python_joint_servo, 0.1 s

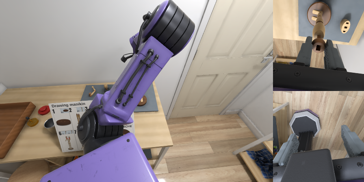R joints 170 -18 -20 112 45 -78 -5, 435 -300 371, 0 0 -100, 0 -100 0, 94. L joints 138 1 -60 103 66 -71 -87, 376 557 267, 7 -3 -100, 46 89 0, 28. Torso joints 825. Base. Head 62 47. Camera 88 71 722, 32 61 -73, 88 -47 0
right.servo_j([2.961, -0.317, -0.350, 1.948, 0.778, -1.364, -0.089])
right.gripper.move(0.094)
left.servo_j([2.416, 0.021, -1.043, 1.805, 1.144, -1.236, -1.517])
left.gripper.move(0.028)
torso.move(0.825)
base.move(0.000, 0.000, 0.000)
head.move(1.082, 0.813)

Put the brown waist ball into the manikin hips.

right.servo_j([2.960, -0.317, -0.350, 1.948, 0.778, -1.363, -0.089])
left.servo_j([2.397, 0.027, -1.035, 1.811, 1.159, -1.214, -1.538])
left.gripper.move(0.000)
